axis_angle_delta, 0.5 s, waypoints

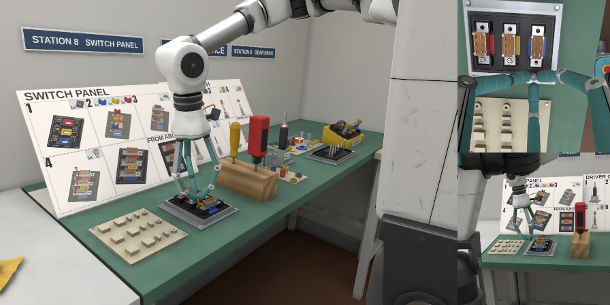R 445 -165 72, -1 -12 -99, -82 57 -6, 7, tips 0 -11 199, 9 5 200, -7 4 199. Camera 32 340 377, 52 -80 -30, -83 -55 4

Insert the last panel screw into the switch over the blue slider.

position: -0.4 -0.5 -1.3; rotation: -0.14 -0.05 -0.99 2.3; gripper: 0.5; thumb: 0.0 0.2 0.0; index: -0.3 -0.2 -0.2; middle: -0.1 0.0 0.1
